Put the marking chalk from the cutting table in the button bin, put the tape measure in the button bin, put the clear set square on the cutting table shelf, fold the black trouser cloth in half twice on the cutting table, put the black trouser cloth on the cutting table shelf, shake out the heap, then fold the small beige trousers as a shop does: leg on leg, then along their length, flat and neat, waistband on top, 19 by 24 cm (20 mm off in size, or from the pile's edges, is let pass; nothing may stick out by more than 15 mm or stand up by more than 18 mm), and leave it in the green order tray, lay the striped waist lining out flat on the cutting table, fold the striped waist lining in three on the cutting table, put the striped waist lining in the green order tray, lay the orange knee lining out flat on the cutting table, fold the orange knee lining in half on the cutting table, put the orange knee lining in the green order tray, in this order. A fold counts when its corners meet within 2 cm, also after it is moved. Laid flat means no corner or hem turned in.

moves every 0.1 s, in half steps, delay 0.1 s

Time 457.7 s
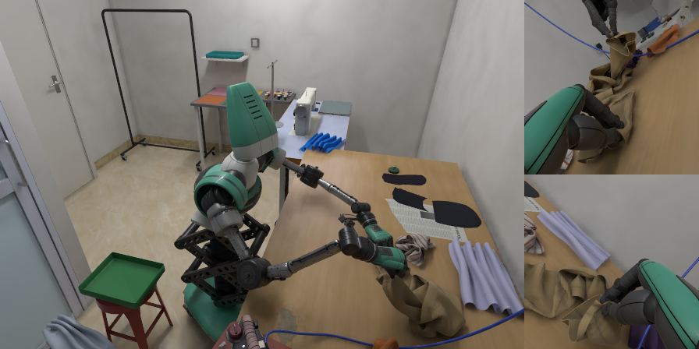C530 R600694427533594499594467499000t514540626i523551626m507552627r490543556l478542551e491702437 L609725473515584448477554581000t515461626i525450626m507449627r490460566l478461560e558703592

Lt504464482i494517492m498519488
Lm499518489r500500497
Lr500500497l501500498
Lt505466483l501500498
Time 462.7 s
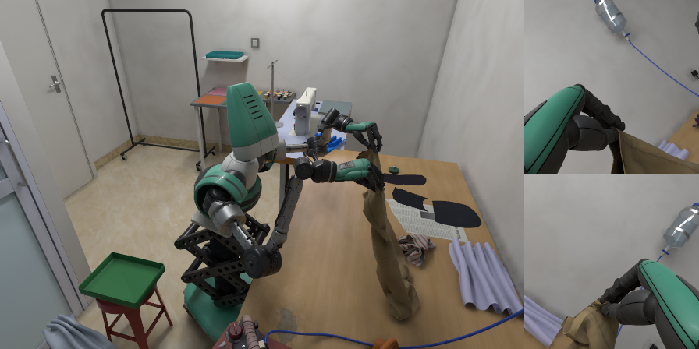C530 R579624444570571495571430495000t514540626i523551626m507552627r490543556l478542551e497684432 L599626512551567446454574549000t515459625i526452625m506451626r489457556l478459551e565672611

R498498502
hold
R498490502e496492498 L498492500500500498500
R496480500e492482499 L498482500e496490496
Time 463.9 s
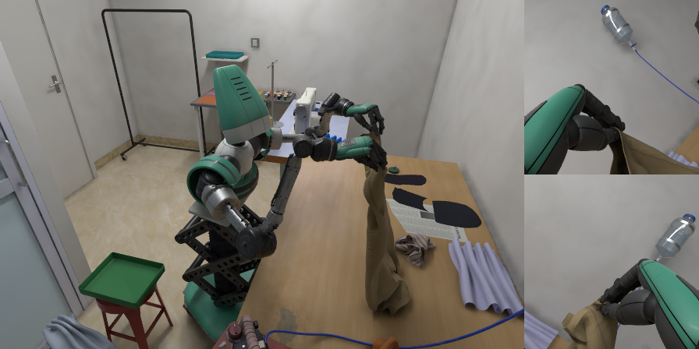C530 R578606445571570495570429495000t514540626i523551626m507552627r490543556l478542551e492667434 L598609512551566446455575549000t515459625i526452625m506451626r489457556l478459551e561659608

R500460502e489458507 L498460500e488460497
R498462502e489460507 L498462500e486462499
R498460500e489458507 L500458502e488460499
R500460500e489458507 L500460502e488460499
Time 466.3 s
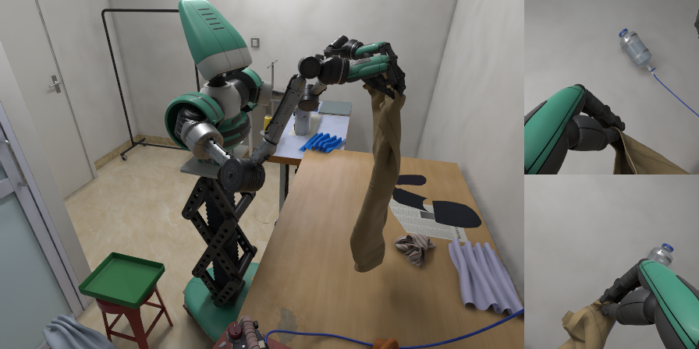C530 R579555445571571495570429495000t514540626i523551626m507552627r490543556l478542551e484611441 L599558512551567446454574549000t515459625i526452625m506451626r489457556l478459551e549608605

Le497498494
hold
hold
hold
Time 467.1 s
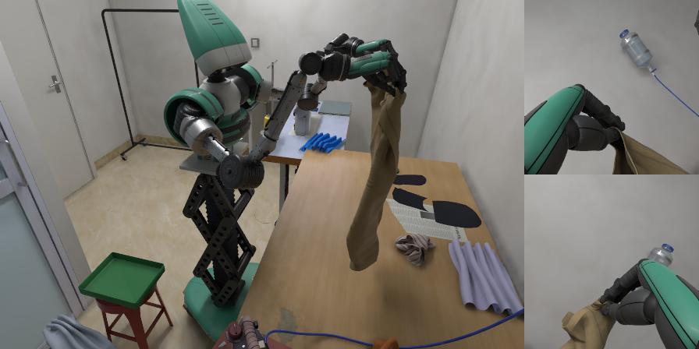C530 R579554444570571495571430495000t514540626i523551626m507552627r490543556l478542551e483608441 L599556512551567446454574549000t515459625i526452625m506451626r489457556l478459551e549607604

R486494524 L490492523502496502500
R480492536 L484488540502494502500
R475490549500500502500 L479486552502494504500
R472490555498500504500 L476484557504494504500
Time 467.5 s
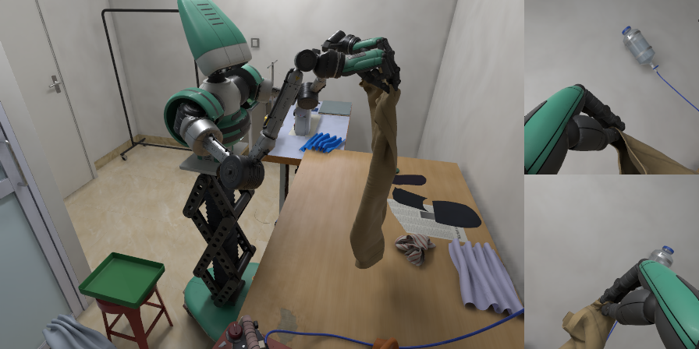C530 R576553450570571495571430495000t514540626i523551626m507552627r490543556l478542551e483609441 L597555518551569448452573548000t515459625i526452625m506451626r489457556l478459551e549606606

R470488557 L478486557504492504500
R472490555500500502500 L478486557505492506500
R471490553 L478486555505492506500
R471490553500498504500 L480484554504492504500
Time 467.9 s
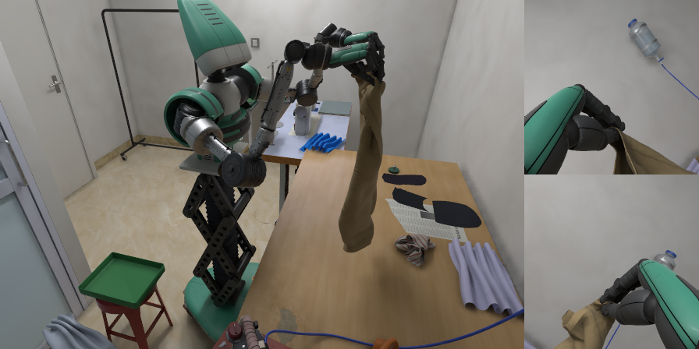C530 R570552462569572495572431495000t514540626i523551626m507552627r490543556l478542551e485608442 L593553530552571453447570548000t515459625i526452625m506451626r489457556l478459551e548605613

R473490551 L479486552504494504500
R478492543 L483488546502494504500
R483494532500500502500 L485490534502496504500
R490496519 L492494517
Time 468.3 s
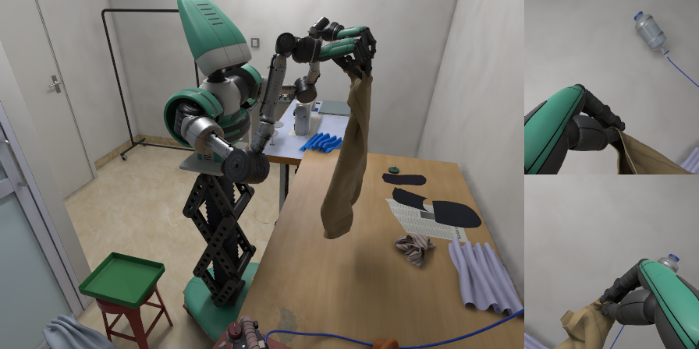C530 R565550472568574495573432495000t514540626i523551626m507552627r490543556l478542551e487606444 L589551541552574457443568547000t515459625i526452625m506451626r489457556l478459551e547603619

hold
hold
hold
hold
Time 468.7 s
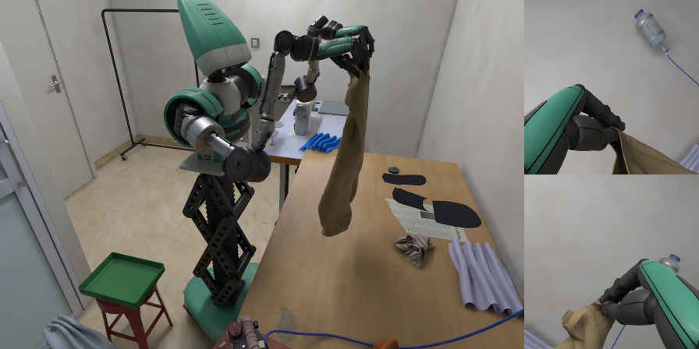C530 R565550473567574495574433495000t514540626i523551626m507552627r490543556l478542551e488605444 L588550542552574458442567547000t515459625i526452625m506451626r489457556l478459551e547602620

L498498502500498500500
R498496502
hold
hold
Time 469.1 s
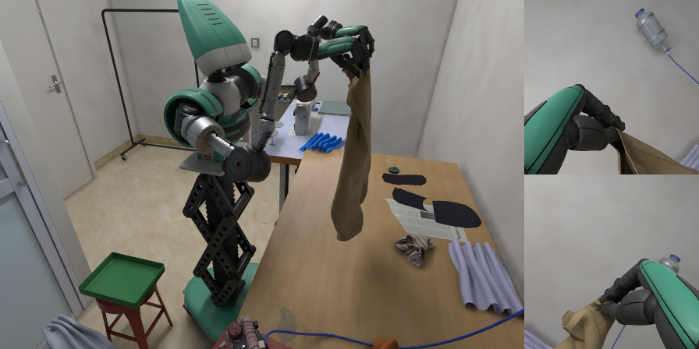C530 R565550473567574496574433495000t514540626i523551626m507552627r490543556l478542551e488605444 L588550542552575458442567547000t515459625i526452625m506451626r489457556l478459551e547602620

R498498500
hold
hold
hold
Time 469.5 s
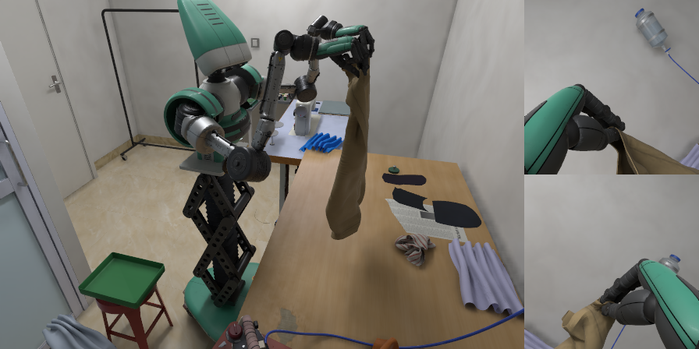C530 R564550473567574496574433495000t514540626i523551626m507552627r490543556l478542551e488605444 L588550542552575458442567547000t515459625i526452625m506451626r489457556l478459551e547602620

hold
hold
hold
hold
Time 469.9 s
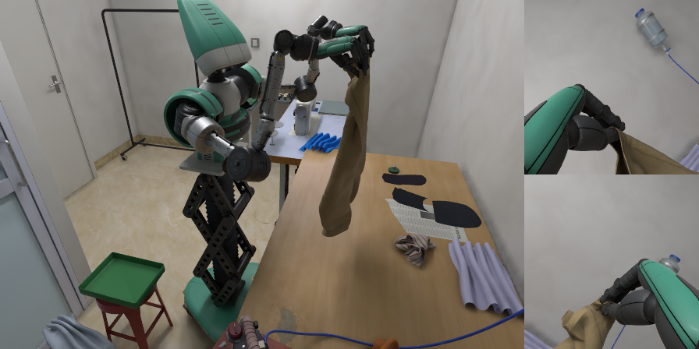C530 R564550474567574496574433495000t514540626i523551626m507552627r490543556l478542551e488605444 L588550542552575458442567547000t515459625i526452625m506451626r489457556l478459551e547602620

hold
hold
hold
hold
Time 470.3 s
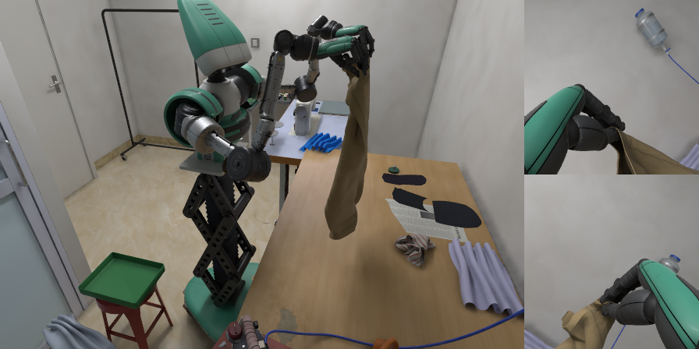C530 R564550473567574496574433495000t514540626i523551626m507552627r490543556l478542551e488605444 L588550542552575458442567547000t515459625i526452625m506451626r489457556l478459551e547602620

hold
hold
hold
hold
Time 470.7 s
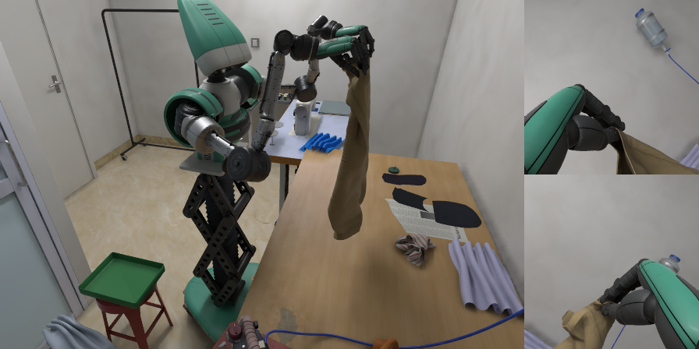C530 R564550473567574496574433495000t514540626i523551626m507552627r490543556l478542551e488605444 L588550542552575458442567547000t515459625i526452625m506451626r489457556l478459551e547602620

hold
hold
hold
hold
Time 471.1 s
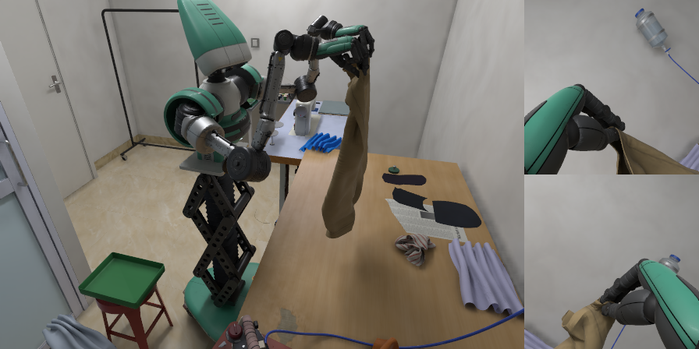C530 R564550473567574496574433495000t514540626i523551626m507552627r490543556l478542551e488605444 L588550542552575458442567547000t515459625i526452625m506451626r489457556l478459551e547602620

hold
hold
hold
hold
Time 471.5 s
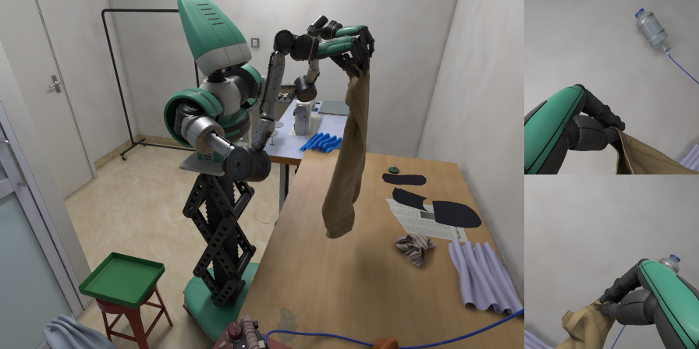C530 R564550473567574496574433495000t514540626i523551626m507552627r490543556l478542551e488605444 L588550542552575458442567547000t515459625i526452625m506451626r489457556l478459551e547602620

hold
hold
hold
hold
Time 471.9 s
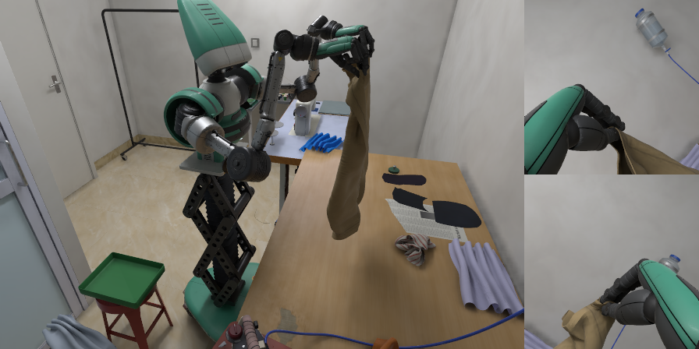C530 R564550473567574496574433495000t514540626i523551626m507552627r490543556l478542551e488605444 L588550542552575458442567547000t515459625i526452625m506451626r489457556l478459551e547602620

hold
hold
hold
hold
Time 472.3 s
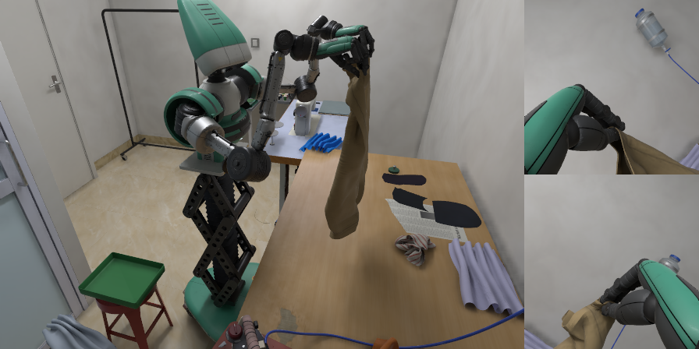C530 R564550473567574496574433495000t514540626i523551626m507552627r490543556l478542551e488605444 L588550542552575458442567547000t515459625i526452625m506451626r489457556l478459551e547602620

hold
hold
hold
hold
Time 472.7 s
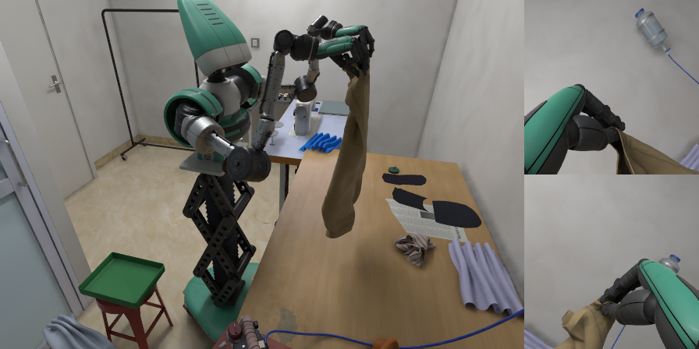C530 R564550473567574496574433495000t514540626i523551626m507552627r490543556l478542551e488605444 L588550542552575458442567547000t515459625i526452625m506451626r489457556l478459551e547602620

hold
hold
hold
hold
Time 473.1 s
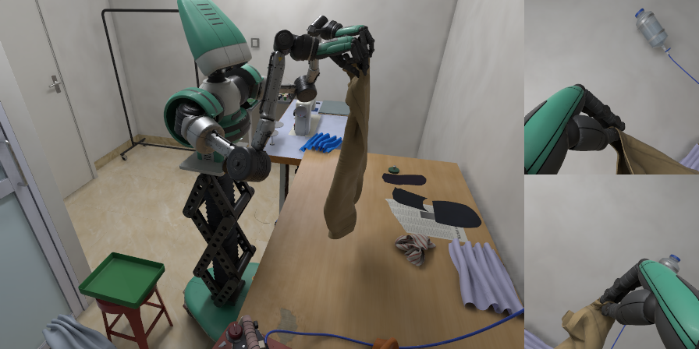C530 R564550473567574496574433495000t514540626i523551626m507552627r490543556l478542551e488605444 L588550542552575458442567547000t515459625i526452625m506451626r489457556l478459551e547602620

hold
hold
hold
hold
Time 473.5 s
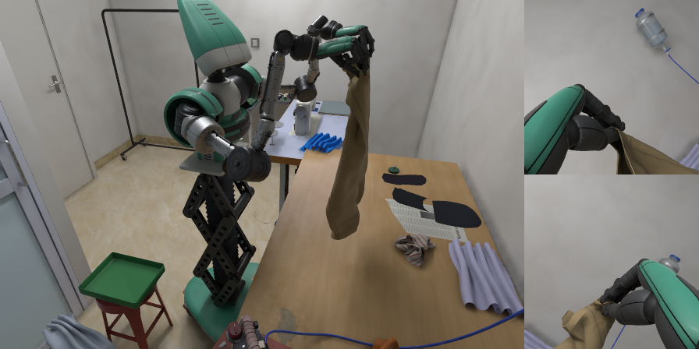C530 R564550473567574496574433495000t514540626i523551626m507552627r490543556l478542551e488605444 L588550542552575458442567547000t515459625i526452625m506451626r489457556l478459551e547602620

hold
hold
hold
hold
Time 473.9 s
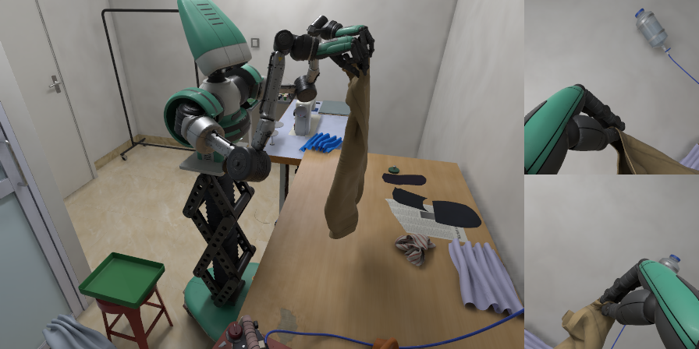C530 R564550473567574496574433495000t514540626i523551626m507552627r490543556l478542551e488605444 L588550542552575458442567547000t515459625i526452625m506451626r489457556l478459551e547602620

hold
hold
hold
hold
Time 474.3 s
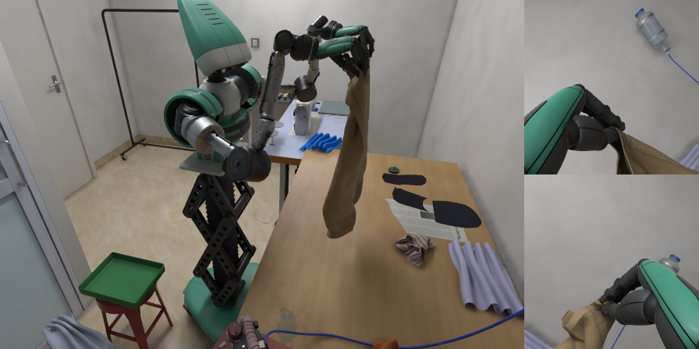C530 R564550473567574496574433495000t514540626i523551626m507552627r490543556l478542551e488605444 L588550542552575458442567547000t515459625i526452625m506451626r489457556l478459551e547602620

hold
hold
hold
hold
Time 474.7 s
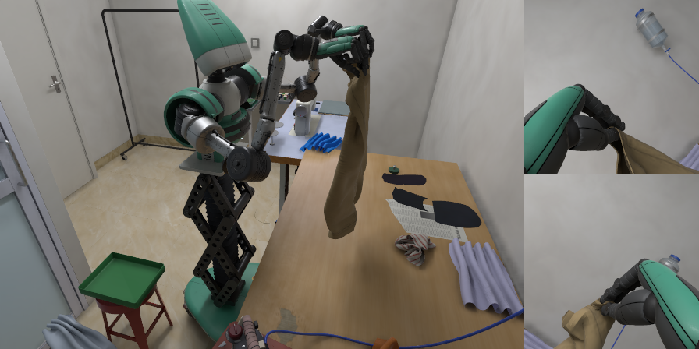C530 R564550473567574496574433495000t514540626i523551626m507552627r490543556l478542551e488605444 L588550542552575458442567547000t515459625i526452625m506451626r489457556l478459551e547602620

hold
hold
hold
hold
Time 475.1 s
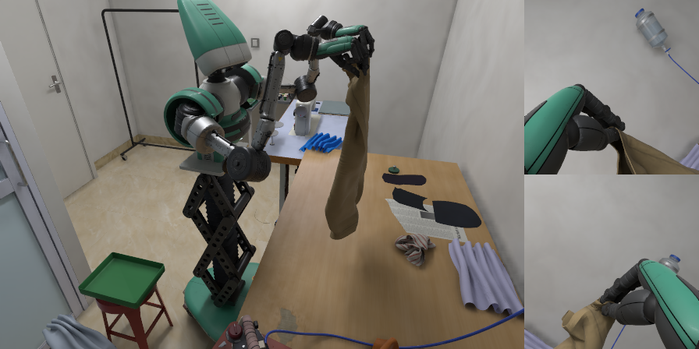C530 R564550473567574496574433495000t514540626i523551626m507552627r490543556l478542551e488605444 L588550542552575458442567547000t515459625i526452625m506451626r489457556l478459551e547602620

hold
hold
hold
hold
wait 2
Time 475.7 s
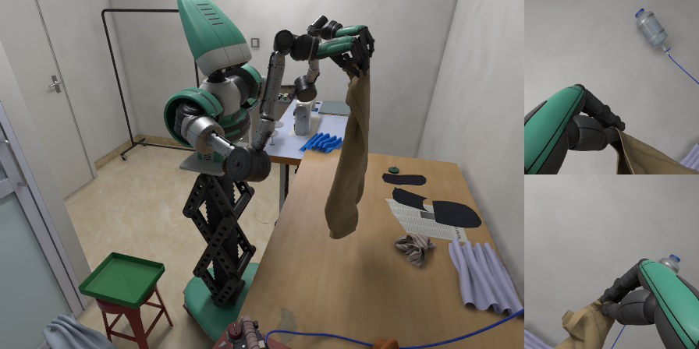C530 R564550473567574496574433495000t514540626i523551626m507552627r490543556l478542551e488605444 L588550542552575458442567547000t515459625i526452625m506451626r489457556l478459551e547602620

hold
hold
hold
hold
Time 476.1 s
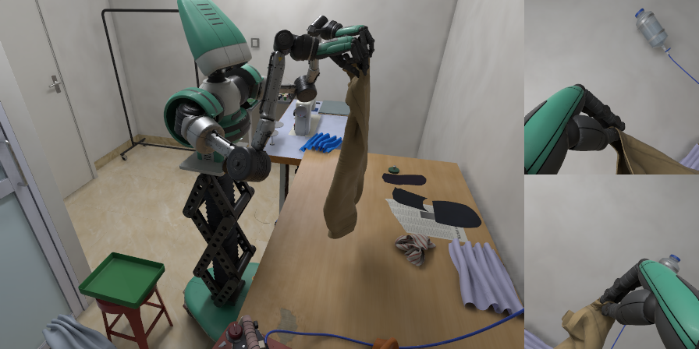C530 R564550473567574496574433495000t514540626i523551626m507552627r490543556l478542551e488605444 L588550542552575458442567547000t515459625i526452625m506451626r489457556l478459551e547602620

hold
hold
hold
hold
R498438500495500486500 L498436500497500486500
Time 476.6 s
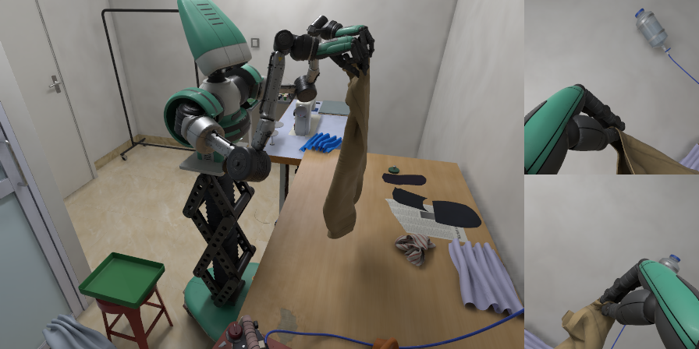C530 R564550473567574496574433495000t514540626i523551626m507552627r490543556l478542551e488605444 L588550542552575458442567547000t515459625i526452625m506451626r489457556l478459551e547602620

R496386500492500477500 L498386500492500477500
R494408501494500481500 L494410503494500483500
R496486502500500496500 L496488502500500496500
R504620500508500523500 L504618500506500523500
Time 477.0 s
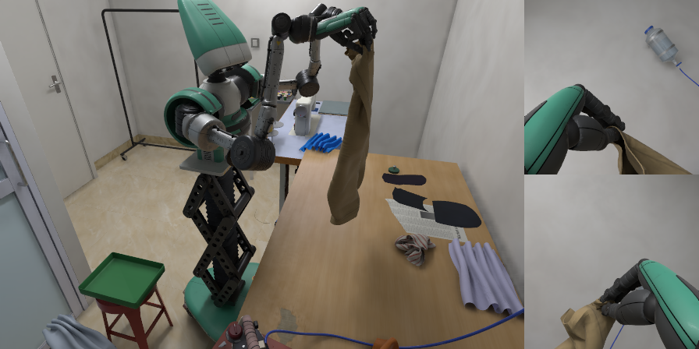C530 R564534473575566493566425498000t514540626i523551626m507552627r490543556l478542551e491596446 L588534542559567456449574544000t515459625i526452625m506451626r489457556l478459551e549594616

R510716497515500545500 L510714497513500545500
R508672497512500535500 L508672497512500535500
R502546500503500512500 L500546500505500510500
R492382501492500479500 L494382503494500477500e518438478
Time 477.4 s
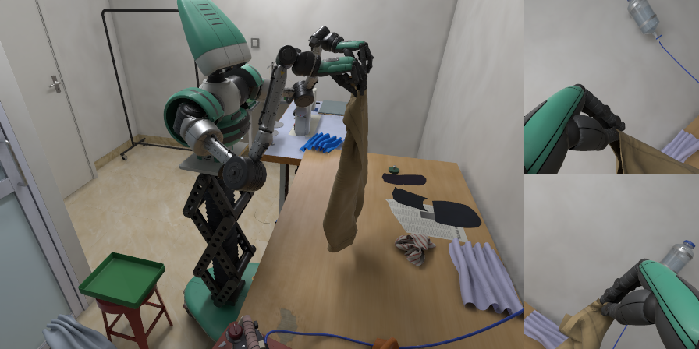C530 R565565473559580499580441493000t514540626i523551626m507552627r490543556l478542551e485613444 L589566542544581461436559549000t515458625i526452625m506451626r489457556l478459551e545610623

R486280503483500456500 L488280503485500457500e527392455
R485326506488500463500 L486326505488500465500e517410466
R492450503497500488500 L492450503497500488500
R508612497508502521500 L508614497506500521500
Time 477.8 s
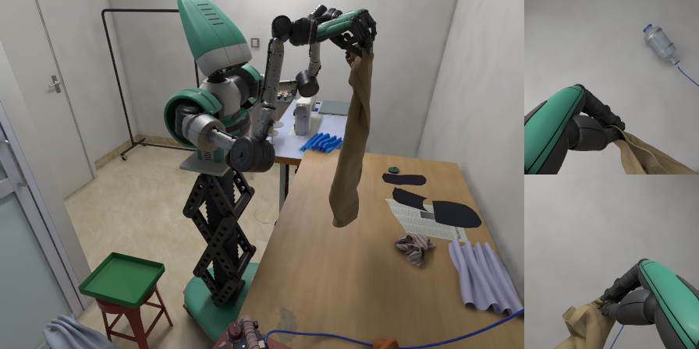C530 R564535474574567493567426498000t514540626i523551626m507552627r490543556l478542551e491597446 L588535542559568456449574545000t515459625i526452625m506451626r489457556l478459551e549594617

R515714494515502545500 L514716497513500545500
R512672499512500537500 L510672497512500537500
R502544500503498510500 L500544500505500510500
R490380501492500477500 L492380503494500477500
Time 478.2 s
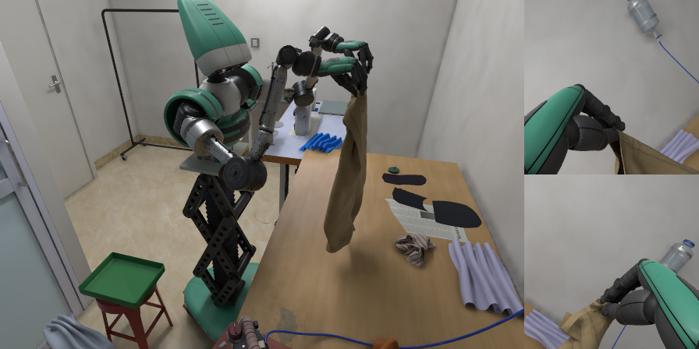C530 R565565473559581498580441492000t514540626i523551626m507552627r490543556l478542551e485613444 L589566542544581461435559549000t515458625i526452625m506451626r489457556l478459551e545609623

R484280504485500455500 L486280503485500455500
R485326506488500465500 L486324503488500465500
R494452503495500488500 L494450501497500488500
R510614497506500521500 L510614497506500521500
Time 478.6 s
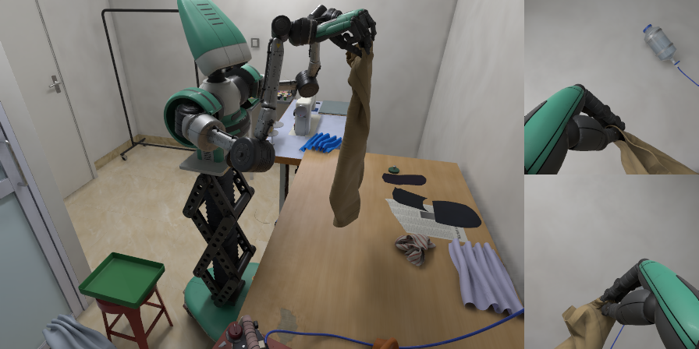C530 R564535474574567493567426498000t514540626i523551626m507552627r490543556l478542551e491597446 L587535542559568456449574545000t515459625i526452625m506451626r489457556l478459551e549594616

R516714496515500545500 L514716497515500545500
R510670497512500535500 L510672497512500535500
R500554500 L500554500
R490442503497500490500 L490440505497500490500
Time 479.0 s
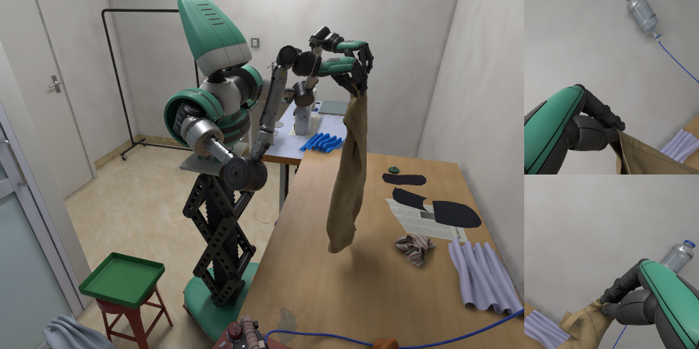C530 R565565473559580498580441493000t514540626i523551626m507552627r490543556l478542551e485613444 L589566541544581461436559549000t515458625i526452625m506451626r489457556l478459551e545610623

R488388503492500479500 L488386505494500479500
R492410503494500483500 L492412503494500483500
L498468500497500492500
R504498500 L504498498
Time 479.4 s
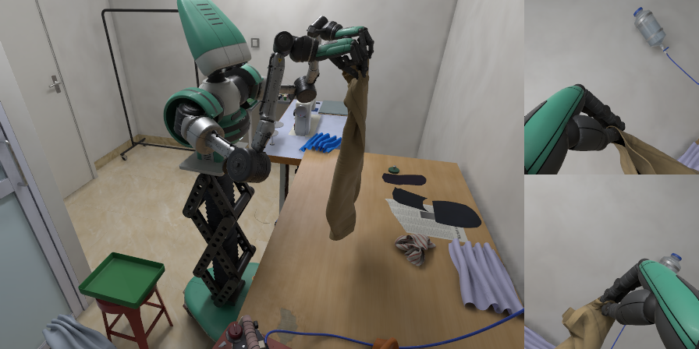C530 R564550474567574496574433495000t514540626i523551626m507552627r490543556l478542551e489605445 L588550542551575458442566547000t515458625i526452625m506451626r489457556l478459551e547602619

hold
hold
hold
hold
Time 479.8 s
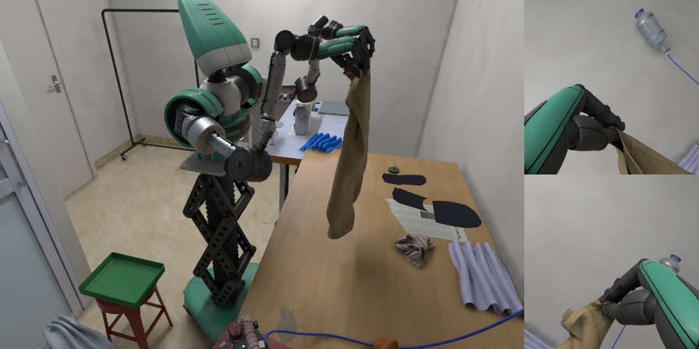C530 R565550473567574496574433495000t514540626i523551626m507552627r490543556l478542551e489605445 L589550542552575458442567547000t515458625i526452625m506451626r489457556l478459551e547602619

R496498500 L496498500
R498500498 L498498500
hold
hold
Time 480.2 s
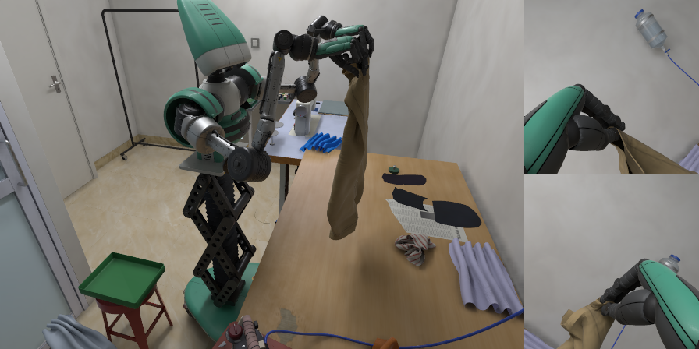C530 R564550474567574496574433495000t514540626i523551626m507552627r490543556l478542551e489605445 L588550542552574458442567547000t515458625i526452625m506451626r489457556l478459551e547602619

hold
R498502502498502504500 L498502500502500504500
R500506502499502508500 L498506500507500507500
R502510500501502514500 L500512500509500511500
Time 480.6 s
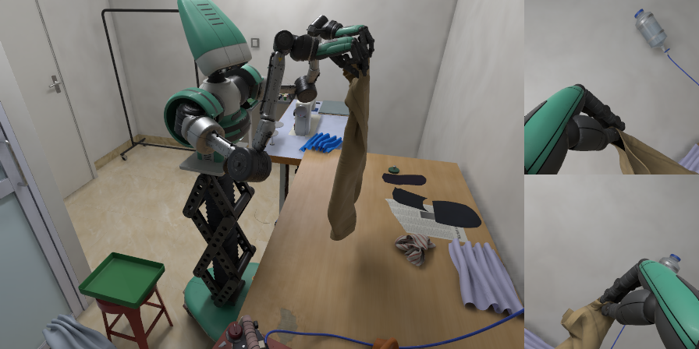C530 R564550473566575495575434495000t514540626i523551626m507552627r490543556l478542551e489605445 L588550542551575458441566547000t515458625i526452625m506451626r489457556l478459551e548602619

R502514500502504520500 L502516500512500515500
R502516500502504522500 L502516498514500517500
R502516502502504522500 L502516498514500517500
R502516502502504520500 L502516498514500517500
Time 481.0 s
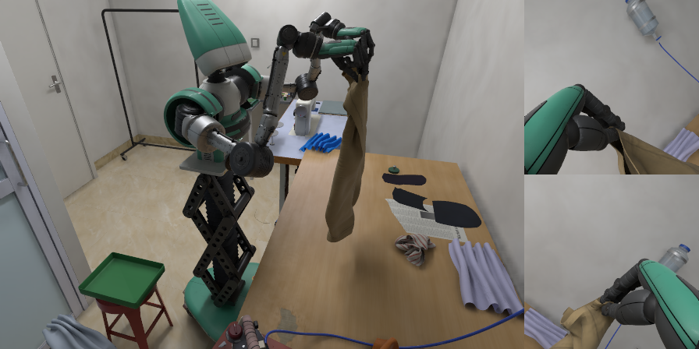C530 R564554473556583495582444492000t514540626i523551626m507552627r490543556l478542551e491601446 L588554542543583465435556552000t515458625i526452625m506451626r489457556l478459551e548599617

R502516500502504520500 L502516500514500517500
R502516500502504522500 L500516500514500517500
R502516500502504522500 L500518498514500517500
R502516502502504520500e500474498 L502518498512500517500
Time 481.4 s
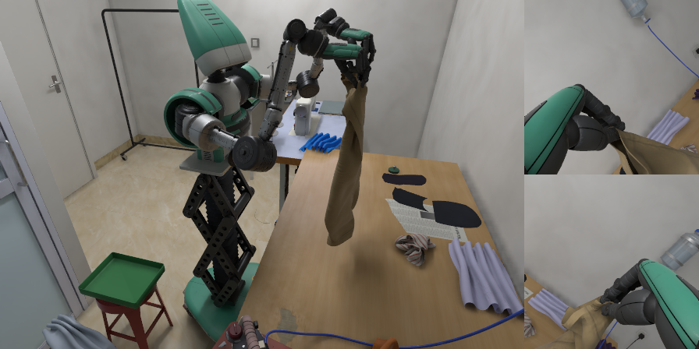C530 R564557473544590495589456489000t514540626i523551626m507552627r490543556l478542551e493597447 L588557542534590473430544557000t515458625i526452625m506451626r489457556l478459551e549595614

R502516502502504520500e491470489 L502516498512500515500
R502512500502502516500e495474494 L502512498511500513500
R500508500501502512500e498482498 L500508498509500509500
Re498492498
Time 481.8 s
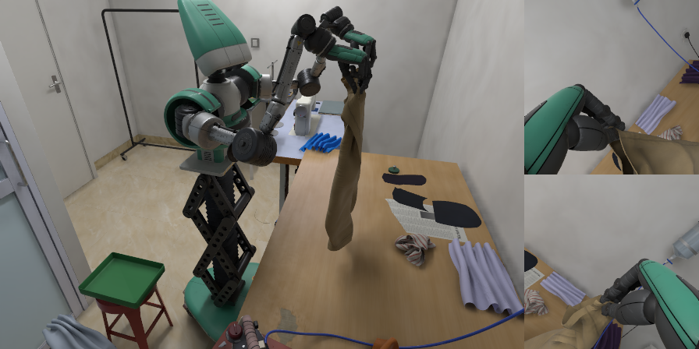C530 R565561473529596496595471486000t514540626i523551626m507552627r490543556l478542551e492592447 L588562542522596482426528561000t515458625i526452625m506451626r489457556l478459551e549592611

R498500500500500502500
hold
R500498500
hold
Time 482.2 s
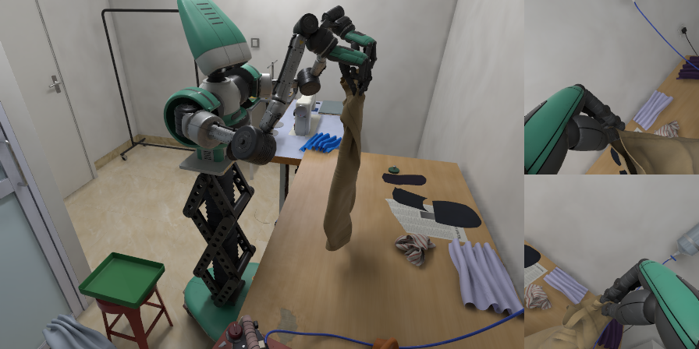C530 R564562473526597496595474485000t514540626i523551626m507552627r490543556l478542551e492591446 L588562542520597484425526561000t515458625i526452625m506451626r489457556l478459551e549592611

hold
R500498500 L500500500
R502498500
hold
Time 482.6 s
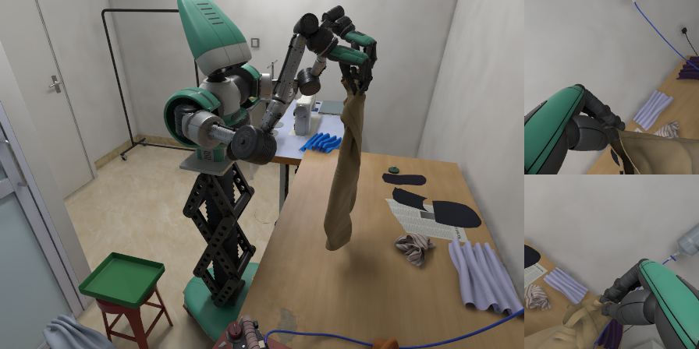C530 R565562473526596496595474485000t514540626i523551626m507552627r490543556l478542551e492591447 L588562542520597484425526561000t515458625i526452625m506451626r489457556l478459551e549592611

L500498500
hold
hold
hold
